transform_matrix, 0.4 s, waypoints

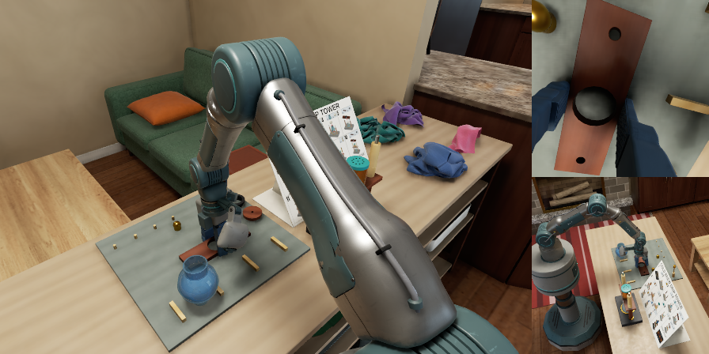R 612 12 23, -10 -2 -100, -97 -24 10, 59. Base. Camera -33 223 713, 73 -39 -56, -47 -88 0
matrix: 0.242 -0.966 -0.095 0.612 -0.970 -0.240 -0.023 0.012 -0.001 0.098 -0.995 0.023; gripper: 0.059
base: 0.000 0.000 0.000

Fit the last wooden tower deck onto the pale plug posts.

matrix: 0.241 -0.966 -0.096 0.608 -0.970 -0.240 -0.023 -0.014 -0.001 0.099 -0.995 0.095; gripper: 0.050
